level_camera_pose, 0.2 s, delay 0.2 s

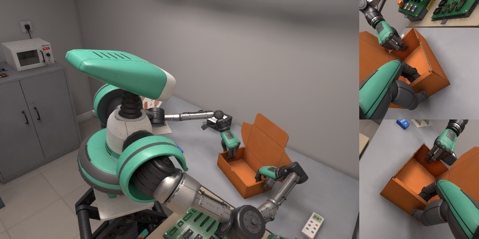R 411 795 726, 3 100 8, -43 -6 90, 4, tips 16 37 124, 22 56 124, 6 56 123, -10 43 55, -22 42 51. L 295 796 918, 15 99 -3, -44 9 89, 6, tips 16 -33 123, 23 -55 124, 6 -54 123, -10 -44 54, -22 -42 51. Base. Camera 843, 3 54 84, 100 -5 0
R603699432503600508457494590004t500500500i500500500m500500500r500500500l500500500 L574699479515599497456509589006t500500500i500500500m500500500r500500500l500500500 B500500500

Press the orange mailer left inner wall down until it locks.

R603699432502600507457494590000t502526488i499488495m500490495l501500500 L574705480512599496455509589000t502475490i499505497m500507496r499500501l500500501
